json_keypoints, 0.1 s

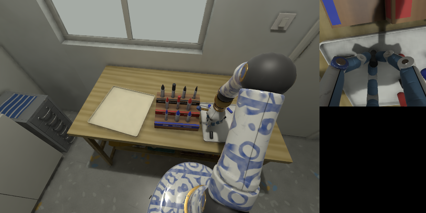R 482 -69 38, 0 0 -100, 81 -59 0, 10, tips 0 -12 147, 13 7 147, -12 6 147. Base. Camera 15 161 751, 61 8 -79, 13 -99 0
{"arm": {"points": [481.4, -69.5, 157.9, 469.2, -60.1, 37.9, 493.9, -78.0, 37.9], "thumb": [0.0, -12.1, 146.8], "index": [12.5, 7.1, 146.6], "middle": [-11.5, 6.3, 146.9]}, "base": [0.0, 0.0, 0.000]}

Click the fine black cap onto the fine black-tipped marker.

{"arm": {"points": [481.4, -69.5, 158.0, 473.4, -63.2, 38.0, 489.7, -74.9, 37.9], "thumb": [0.0, -3.2, 142.1], "index": [0.1, -0.6, 139.2], "middle": [0.7, -0.3, 139.5]}, "base": [0.0, -0.2, 0.000]}
